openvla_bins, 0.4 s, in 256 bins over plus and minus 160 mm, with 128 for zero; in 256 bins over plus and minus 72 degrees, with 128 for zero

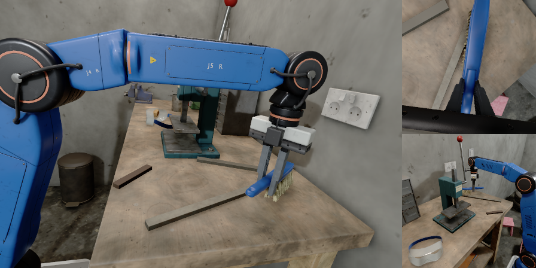R 162 131 509, -13 94 32, 75 30 -59, 22. Camera 321, 13 -94 -32

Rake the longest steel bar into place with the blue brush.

109 120 125 135 94 114 0
